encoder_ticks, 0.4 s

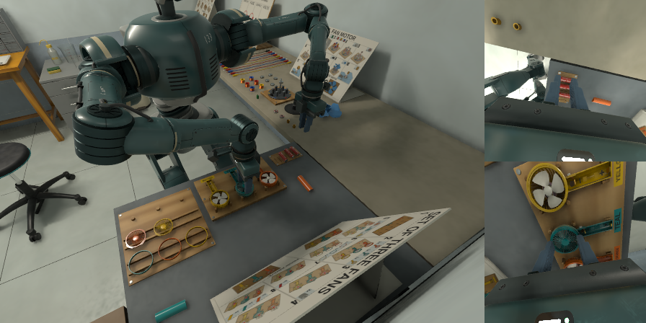R joints 95 20 -113 108 -92 68 16, 382 -40 46, 0 1 -100, -95 32 0, 44. L joints 110 68 -122 125 -91 75 130, 360 284 92, 0 -1 -100, 97 -25 0, 19. Torso joints 379. Base. Camera 730 -356 592, -54 48 -69, 67 74 -2
3134,2281,767,3278,1005,2824,2226,44,3304,2821,657,3465,1016,2897,3524,19,379,0,0,2048

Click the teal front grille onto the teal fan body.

3120,2276,759,3267,994,2815,2224,44,3303,2819,657,3461,1018,2896,3522,19,378,0,0,2048
